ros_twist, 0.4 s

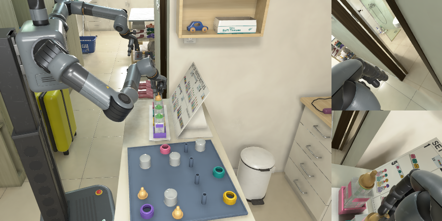R 551 10 1005, 2 1 -100, 82 58 2, 2, tips 16 36 123, 24 55 124, 6 54 125, -14 43 57. L 518 424 1119, 0 0 -100, -64 -77 0, 96, tips 17 13 122, 29 -106 123, 6 -107 125, -18 -107 121. Camera 168 -1184 1627, 29 81 -51, 94 -34 0

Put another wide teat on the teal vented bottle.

right_twist: {linear: {x: 0.000, y: 0.000, z: 0.001}, angular: {x: 0.00, y: 0.00, z: 0.00}}
right_gripper: {position: 0.002}
right_thumb: {thumb_x: -0.002, thumb_y: -0.032, thumb_z: 0.010}
right_index: {index_x: 0.000, index_y: 0.018, index_z: 0.005}
right_middle: {middle_x: 0.000, middle_y: 0.017, middle_z: 0.007}
right_ring: {ring_x: 0.000, ring_y: 0.000, ring_z: 0.000}
left_twist: {linear: {x: 0.000, y: 0.000, z: 0.000}, angular: {x: 0.00, y: 0.00, z: 0.00}}
left_gripper: {position: 0.096}
left_thumb: {thumb_x: 0.000, thumb_y: 0.000, thumb_z: 0.000}
left_index: {index_x: 0.000, index_y: 0.000, index_z: 0.000}
left_middle: {middle_x: 0.000, middle_y: 0.000, middle_z: 0.000}
left_ring: {ring_x: 0.000, ring_y: 0.000, ring_z: 0.000}
